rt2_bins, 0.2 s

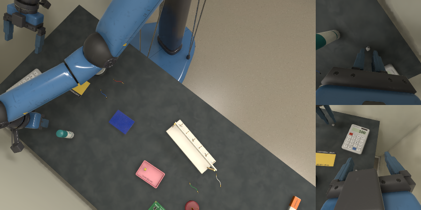R 530 -76 109, 69 21 -69, 48 -85 21, 94. L 663 170 37, 0 0 -100, 71 -70 0, 24. Base. Camera 392 502 832, -12 -15 -98, -78 63 0

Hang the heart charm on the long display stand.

0 128 128 128 128 128 128 0 125 128 117 128 128 115 190 128 128 128
